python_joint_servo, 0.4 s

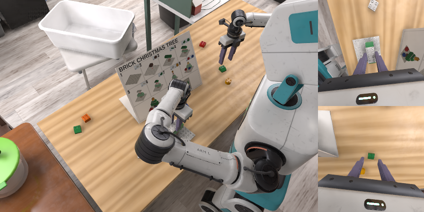R joints 106 89 -106 116 -90 90 56, 349 -434 81, 0 0 -100, -49 -87 0, 54. L joints 113 23 -116 111 -75 68 -23, 389 74 81, 0 0 -100, 98 -22 0, 31. Torso joints 375. Base. Camera 168 575 1001, 30 -49 -82, -86 -51 0
right.servo_j([1.847, 1.561, -1.848, 2.025, -1.568, 1.568, 0.971])
right.gripper.move(0.054)
left.servo_j([1.978, 0.403, -2.023, 1.939, -1.306, 1.189, -0.395])
left.gripper.move(0.031)
torso.move(0.375)
base.move(0.000, 0.000, 0.000)

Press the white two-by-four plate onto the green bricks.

right.servo_j([1.847, 1.557, -1.848, 2.020, -1.566, 1.569, 0.971])
left.servo_j([1.955, 0.401, -2.035, 1.936, -1.327, 1.170, -0.392])
left.gripper.move(0.021)
torso.move(0.374)
